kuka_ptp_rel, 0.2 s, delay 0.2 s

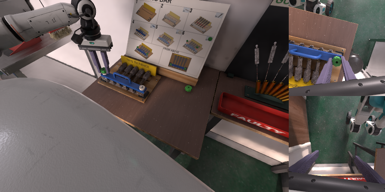R joints 117 76 -87 120 -69 112 -132, 330 -345 224, 0 0 -100, 0 100 0, 128. L joints 40 85 -36 101 -92 95 -135, 379 495 70, -1 0 -100, -52 85 0, 31. Torso joints 259. Base. Head 38 52. Camera 130 46 461, 49 38 -78, 62 -79 0

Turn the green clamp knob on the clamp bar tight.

L: PTP_REL {A1 0.21, A2 -0.44, A3 0.05, A4 -0.02, A5 -0.52, A6 0.67, A7 -3.77}
L: GRIP(21.7)
